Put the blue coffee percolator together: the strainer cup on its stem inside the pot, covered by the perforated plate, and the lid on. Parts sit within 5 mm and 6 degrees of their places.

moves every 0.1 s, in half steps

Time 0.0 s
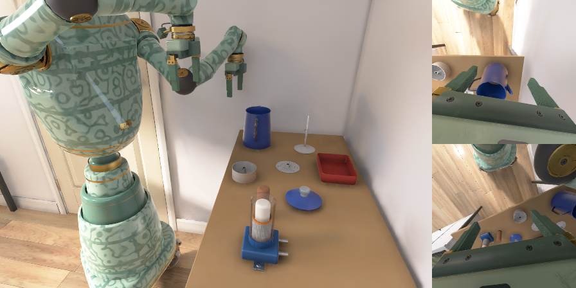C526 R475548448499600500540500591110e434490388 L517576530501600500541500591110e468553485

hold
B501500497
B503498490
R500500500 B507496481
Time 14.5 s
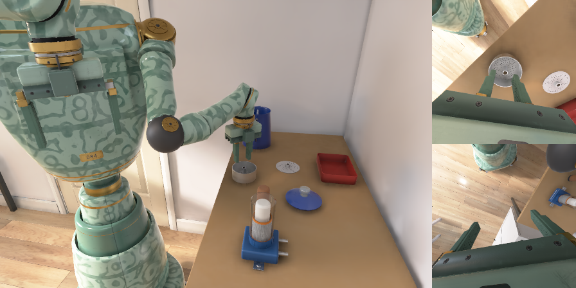C526 R439548356500600501591500542110e369490338 L519612447500600500591500542036e467564397

hold
hold
L507516497
L512532493
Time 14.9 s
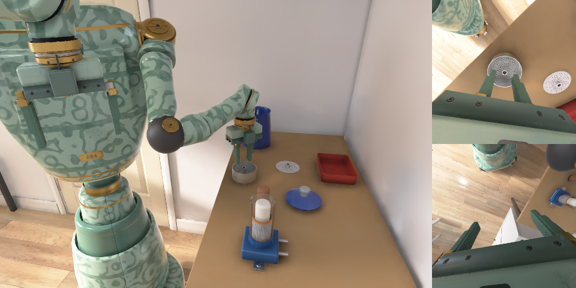C526 R439548356500600501591500542110e369490338 L520615447500600500591500542036e467564397

L509540496
L504536498
L500530500
L498524501
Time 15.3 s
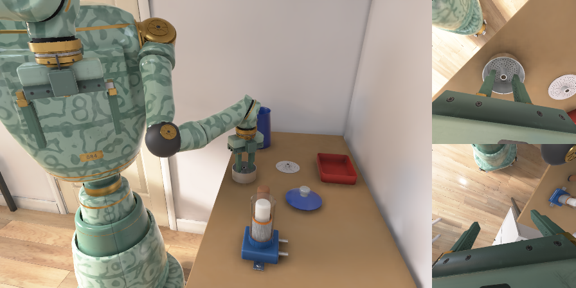C526 R439548356500600501591500542110e369490338 L521622446500600500591500542036e464569401

L498514501
hold
hold
hold
L500500500500500500464
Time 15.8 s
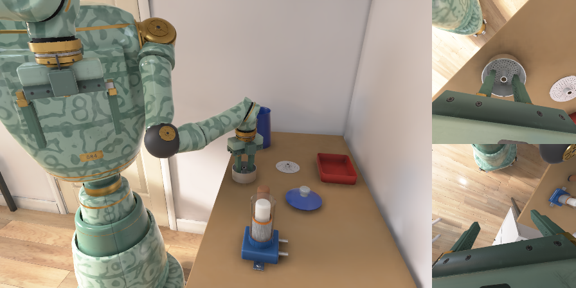C526 R439548356500600501591500542110e369490338 L521623446500600500591500542036e463570402

hold
hold
hold
L501486502
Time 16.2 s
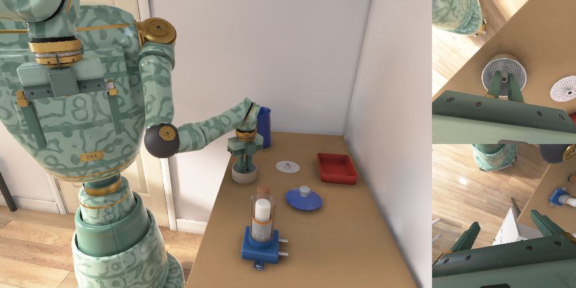C526 R439548356500600501591500542110e369490338 L521623446500600500591500542016e463570402

L502464504
L504440516
L511422537
L518416558
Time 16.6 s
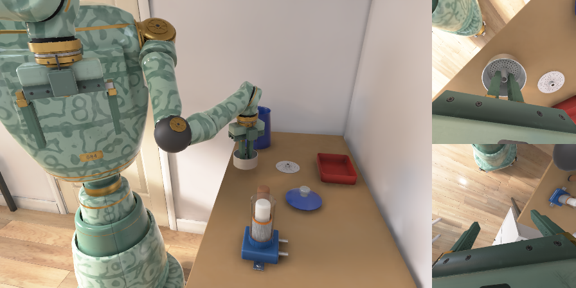C526 R439548356500600501591500542110e369490338 L523610451500600500591500542016e471565398

L521418567
L521422571
L520422574
L521424576
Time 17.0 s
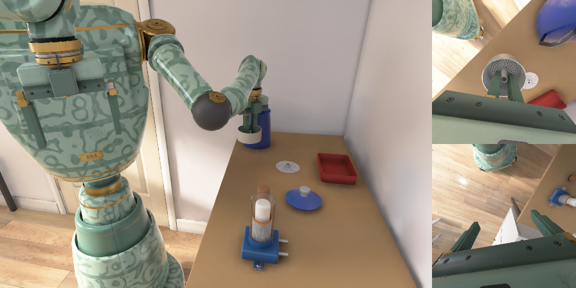C526 R439548356500600501591500542110e369490338 L527593467500600500591500542016e495551400

L523430577
L526436582500500500500
L526444589
L529458596
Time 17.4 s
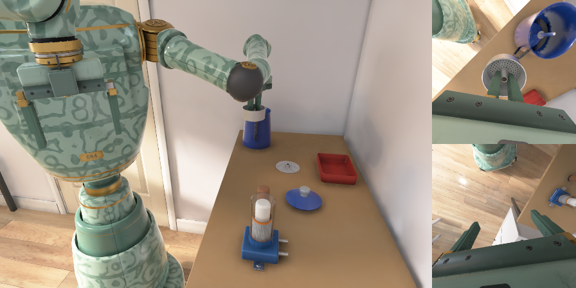C526 R439548356500600501591500542110e369490338 L532581485500600500591500542016e515538413

L531476600
L532492602
L531506600
L527512591
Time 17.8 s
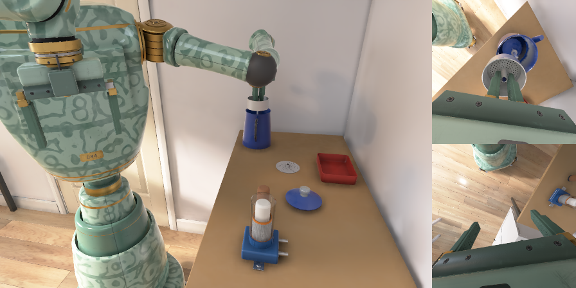C526 R439548356500600501591500542110e369490338 L539580506499600500591501542016e527534433

L521510567
L513506540
L504502516
hold
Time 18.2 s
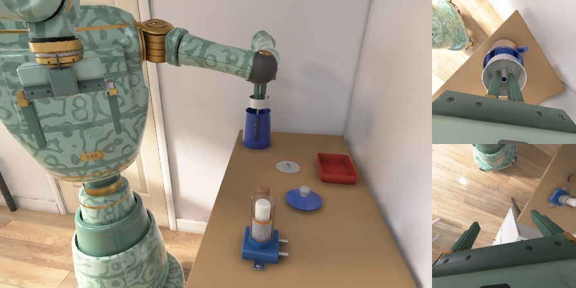C526 R439548356500600501591500542110e369490338 L541581514500600500591500542016e529535442

hold
L500500500
hold
L500502500
L496512502
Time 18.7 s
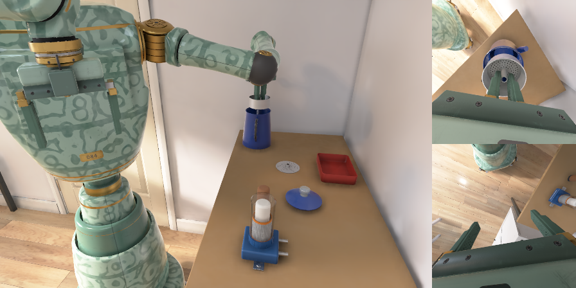C526 R439548356500600501591500542110e369490338 L541581514500600500591500542016e529535442

L493522505
L493526505
L496528502
L498536501
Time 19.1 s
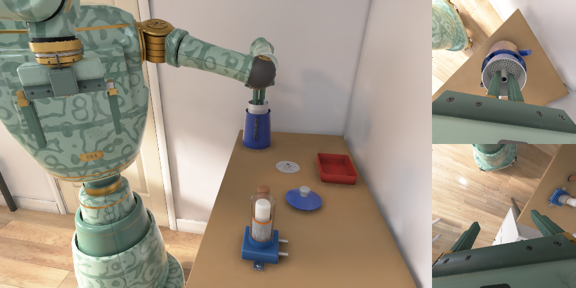C526 R439548356500600501591500542110e369490338 L540587514500600500591500542016e529538442

L498544501
L498548501
L498548501
L498538501
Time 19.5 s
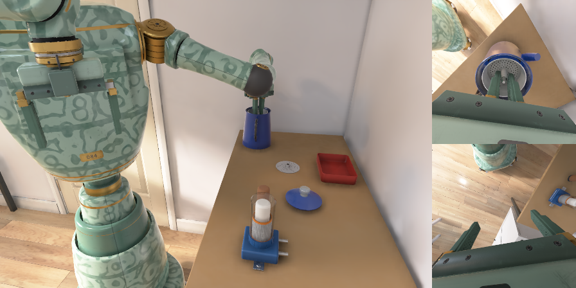C526 R439548356500600501591500542110e369490338 L540598514500600500591500542016e527544443

L498528501
L500514500
hold
hold
hold
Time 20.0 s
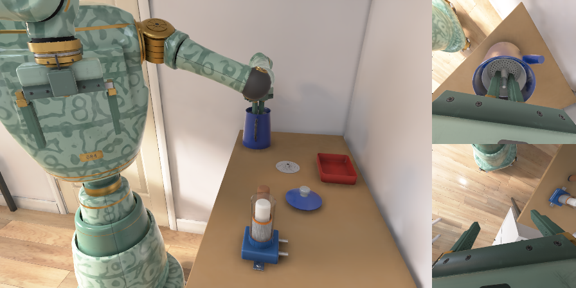C526 R439548356500600501591500542110e369490338 L540600514500600501591500542016e526546443

L500504500498500501520
hold
hold
hold
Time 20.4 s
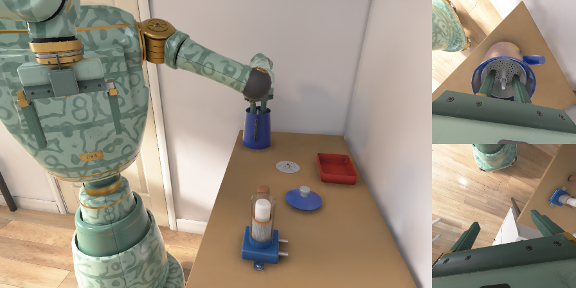C526 R439548357500600501591500542110e369490338 L540601514500600500591500542036e526546443

L499486498
L500464500
L501444497
L501434497
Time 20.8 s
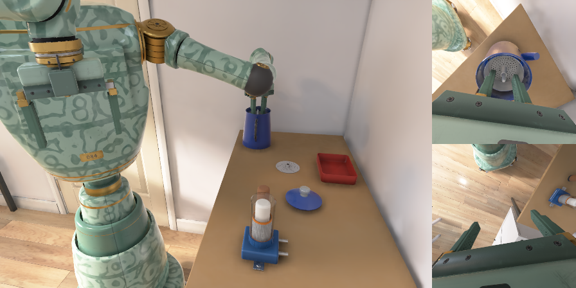C526 R439548356500600501591500542110e369490338 L540594514500600500591500542036e527542442

L509440479500500500504
L521454452
L534476425
L540496409
